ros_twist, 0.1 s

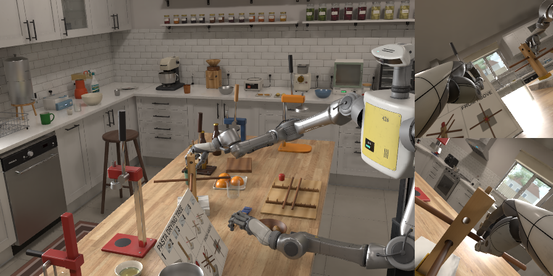R 760 -507 197, 43 -9 -90, 88 -17 44, 11, tips 16 35 136, 25 62 135, 7 62 135, -11 43 71. L 690 1 114, 53 -63 -57, -45 36 -81, 0, tips 27 -88 110, 25 -98 118, 5 -91 120, -14 -84 114. Base. Camera 1094 1339 942, -21 -93 -31, -97 23 -4

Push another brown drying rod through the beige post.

right_twist: {linear: {x: -0.027, y: 0.011, z: 0.051}, angular: {x: 0.00, y: 0.00, z: 0.00}}
right_gripper: {position: 0.017}
right_thumb: {thumb_x: -0.010, thumb_y: -0.047, thumb_z: -0.011}
right_index: {index_x: 0.000, index_y: 0.043, index_z: 0.000}
right_middle: {middle_x: 0.000, middle_y: 0.044, middle_z: 0.001}
right_ring: {ring_x: 0.000, ring_y: 0.000, ring_z: 0.000}
left_twist: {linear: {x: 0.000, y: 0.000, z: 0.000}, angular: {x: 0.00, y: 0.00, z: 0.00}}
left_gripper: {position: 0.000}
left_thumb: {thumb_x: 0.010, thumb_y: 0.001, thumb_z: -0.011}
left_index: {index_x: 0.000, index_y: 0.000, index_z: 0.000}
left_middle: {middle_x: 0.000, middle_y: 0.000, middle_z: 0.000}
left_ring: {ring_x: 0.000, ring_y: 0.000, ring_z: 0.000}
cmd_vel: {linear: {x: 0.000, y: 0.000}, angular: {z: 0.00}}
